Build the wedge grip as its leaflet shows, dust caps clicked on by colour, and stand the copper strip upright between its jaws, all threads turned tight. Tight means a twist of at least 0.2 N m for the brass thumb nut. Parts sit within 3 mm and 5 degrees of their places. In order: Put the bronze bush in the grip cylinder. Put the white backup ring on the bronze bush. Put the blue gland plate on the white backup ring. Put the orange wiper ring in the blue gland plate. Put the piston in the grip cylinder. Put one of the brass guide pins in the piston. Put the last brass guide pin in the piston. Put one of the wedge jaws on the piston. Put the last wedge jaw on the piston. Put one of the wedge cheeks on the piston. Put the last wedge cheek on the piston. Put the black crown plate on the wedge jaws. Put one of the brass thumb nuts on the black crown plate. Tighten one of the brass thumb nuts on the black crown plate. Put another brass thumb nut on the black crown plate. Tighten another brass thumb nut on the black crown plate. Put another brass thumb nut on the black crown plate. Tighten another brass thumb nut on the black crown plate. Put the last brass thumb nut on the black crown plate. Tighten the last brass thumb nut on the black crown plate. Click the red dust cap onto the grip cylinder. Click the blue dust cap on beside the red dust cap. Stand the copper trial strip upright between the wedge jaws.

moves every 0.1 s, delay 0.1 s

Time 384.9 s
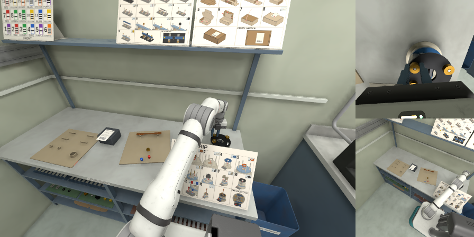C536 R561661427500600500599500486031e517572351 E423536

R499500499500490500500
R500500500500478500500
R500500500500464500500
R500500500500452500500
R500500500500447500500
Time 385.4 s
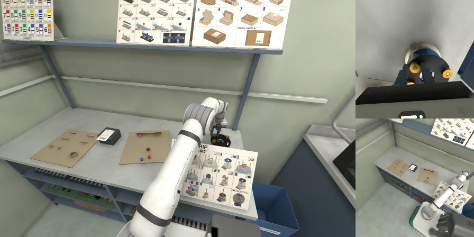C536 R561661427500600500597500523032e517572351 E423536

R500500500500446500500
R500500500500446500500
R500499500500445500500
R500499500500445501500
R500500500499446501500
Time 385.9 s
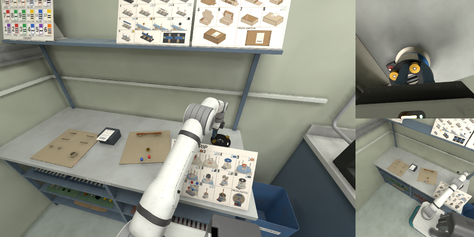C536 R561661427500600500544499590032e517572351 E423536

R500500500500446500500
R499500500500445500500
R499499499500445500500
R500500500500446500500
R500500500500446500500
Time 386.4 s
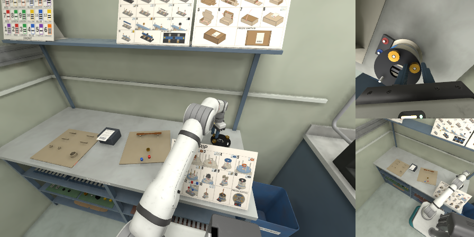C536 R561661427500600500440500580032e517572351 E423536

R500500500500446500500
R500500500500446500500
R500500500500446500500
R500500500499445500500
R500499500499447500500
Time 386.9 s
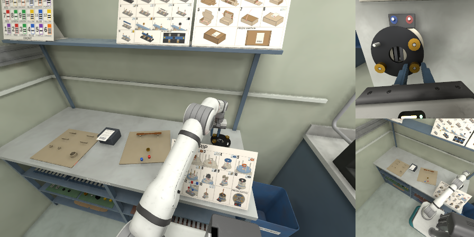C536 R561661427500600500400500495032e517572351 E423536

R500500500500458501500
R500500500500470501500
R500500500500484500500
hold
hold
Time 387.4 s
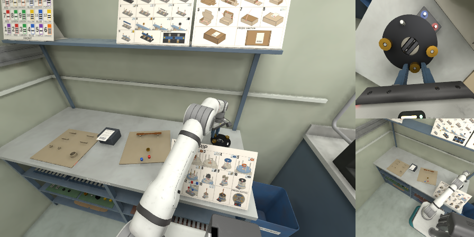C536 R561661427500600500419500442032e517572351 E423536

R500499500500500500483
hold
R500500500
hold
hold
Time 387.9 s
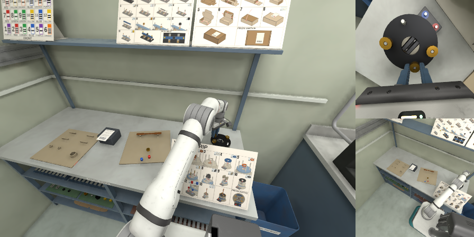C536 R561661427500600500419500441024e517572351 E423536

hold
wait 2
R500500500500510500500
R500500500500522500500
R500500500500537500500
R500500500500549499500
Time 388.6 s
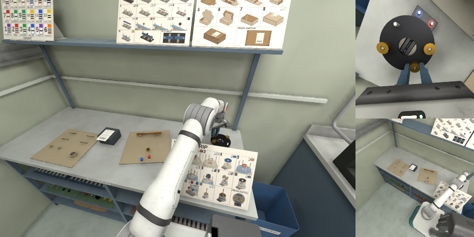C536 R561661427500600500405500468024e517572351 E423536

R500500500500555499500
R500500500500556499500
R499500500500556499500
R499500500500555499500
R499500500500555499500
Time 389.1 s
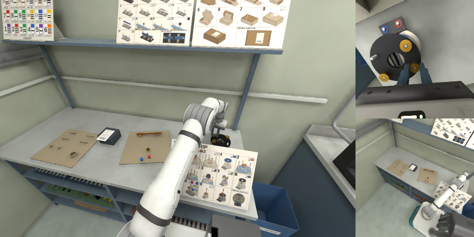C536 R561661427500600500416500555024e517572351 E423536

R499500500500556500500
R499500500500556500500
R499500500500556500500
R499500500500556500500
R499500500500556500500
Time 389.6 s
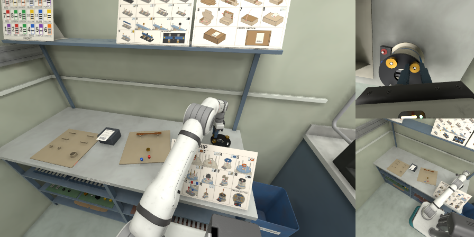C536 R561661427500600500502500600024e517572351 E423536

R499500500500556500500
R499500500500554500500
R499500500500543500500
R499500500499530500500
R499500501499517500500
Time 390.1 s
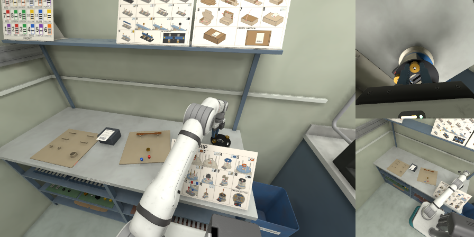C536 R561661427500600500578500562024e517572351 E423536

hold
hold
hold
R499500500501512500500
R499500500501522500500
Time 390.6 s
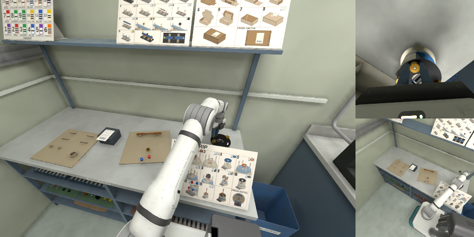C536 R561661427500600500584500554024e517572351 E423536

R499500500500527500500
R500500500499526500500
R500500500500517500500
R500500500500507500500
hold
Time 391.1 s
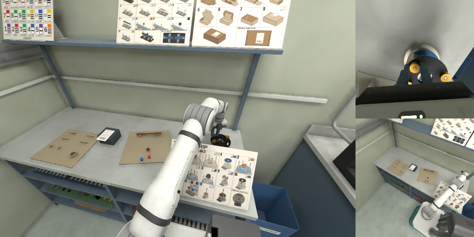C536 R561661427500600500598500519025e517572351 E423536

hold
R500499500500501500510
R500499500500501500508
hold
hold
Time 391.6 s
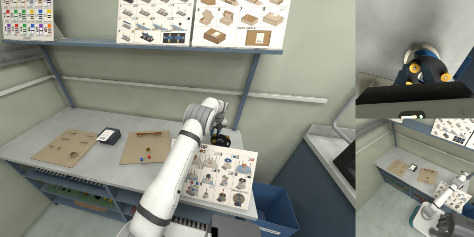C536 R561661427500600500598500518033e517572351 E423536

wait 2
R499492500
R498482500500499500500
R489473499500495500500
R477472499500490500507
R459484498500480500500
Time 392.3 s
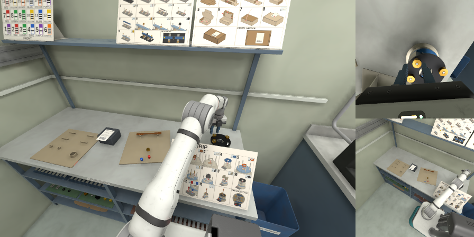C536 R558653426500600500597500523033e516569350 E423536

R444499498500471500500
R436508497500467500500
R433509497500466500500
R433509496500466500500
R432509496499466501500
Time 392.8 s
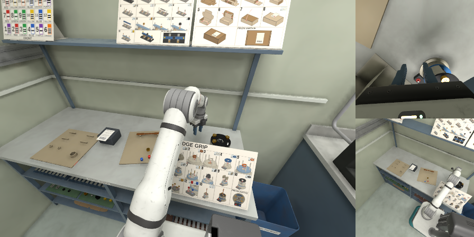C536 R528654425501600500572499570040e501556347 E423536

R433509497499467501500
R433509497500467501500
R433509497500466501500
R432509496500466500500
R432509497500466500500
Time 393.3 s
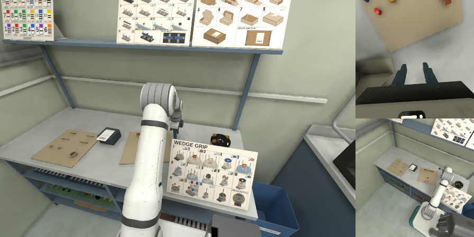C536 R492659423500600500518500598040e484550346 E423536

R433509497500467501500
R435510497499466501500
R437511497499466501500
R446514497500469501500
R457518497500473501500
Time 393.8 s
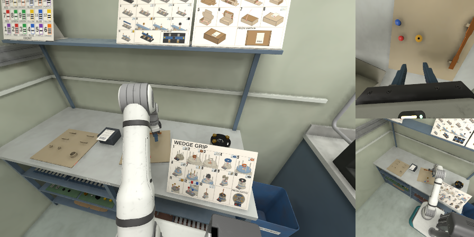C536 R458664422500600500458500591040e467551347 E423536

R470529498500483500500
R478538499
R487535499
R495524500
R500512500
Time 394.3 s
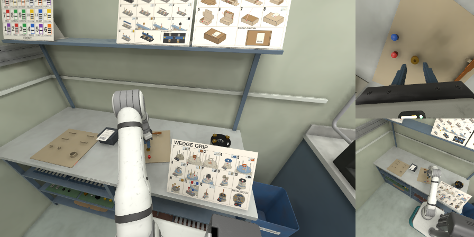C536 R445680421501600500440501580040e458559352 E423536

hold
hold
hold
R500504500
R500510500
R500515500
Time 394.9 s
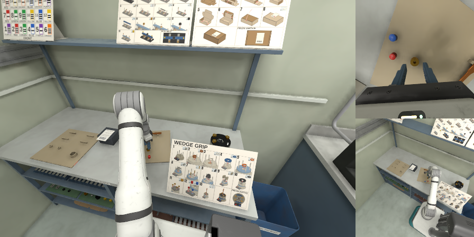C536 R445682421500600500440500580040e458561354 E423536

R500517500
R500515500
R500512499
R500506499
R500502500
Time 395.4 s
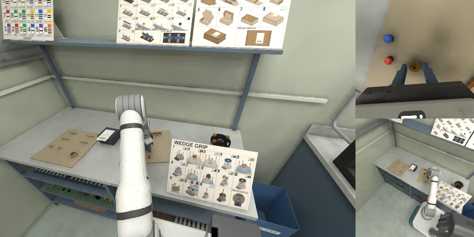C536 R445690421500600500440500580040e457566357 E423536

hold
hold
R500500500500500500474
hold
hold
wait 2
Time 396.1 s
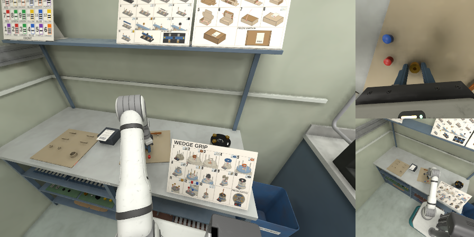C536 R445691421500600500440500580028e457566357 E423536

hold
R500498500
R500491500
R500480500
R500463500
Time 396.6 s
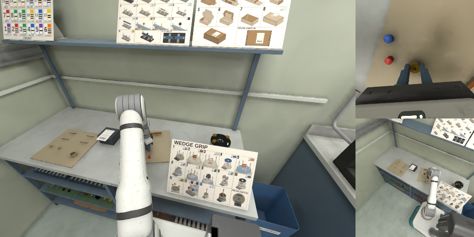C536 R445688421500600500440500580025e457565357 E423536

R501448500
R504437500
R510436500500498500500
R522449502500488500500
R536465502499476500500
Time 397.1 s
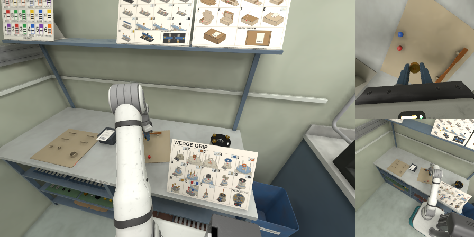C536 R448660421500600501438499578025e460551346 E423536

R551482503499465500500
R561492504499458500500
R566497503499456500500
R567498503500455500500
R568499501500455500500
